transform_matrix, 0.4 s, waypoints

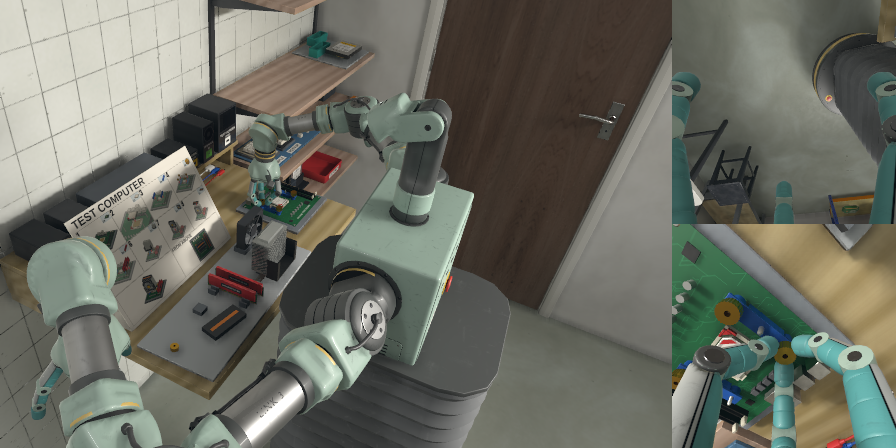R 534 -442 49, 0 0 -100, 98 18 0, 14, tips 0 -14 146, 14 8 146, -13 7 147. L 329 427 307, -1 0 -100, 30 -95 0, 142, tips 0 82 147, 71 -41 147, -71 -41 147. Base. Camera -89 765 1011, 24 -76 -60, -92 -38 12
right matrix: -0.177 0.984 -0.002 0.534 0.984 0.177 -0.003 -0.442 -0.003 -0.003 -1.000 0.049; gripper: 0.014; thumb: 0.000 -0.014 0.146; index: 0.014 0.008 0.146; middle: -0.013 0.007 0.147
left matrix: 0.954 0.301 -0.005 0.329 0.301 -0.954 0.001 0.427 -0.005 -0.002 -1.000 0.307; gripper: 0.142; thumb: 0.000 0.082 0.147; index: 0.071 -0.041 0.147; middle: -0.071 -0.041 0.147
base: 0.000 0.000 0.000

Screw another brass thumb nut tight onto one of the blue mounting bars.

right matrix: -0.719 0.695 0.003 0.534 0.695 0.719 -0.001 -0.441 -0.003 0.001 -1.000 0.052; gripper: 0.021; thumb: 0.000 -0.017 0.147; index: 0.017 0.010 0.147; middle: -0.015 0.009 0.147
left matrix: 0.954 0.301 -0.005 0.329 0.301 -0.954 -0.001 0.427 -0.005 -0.001 -1.000 0.307
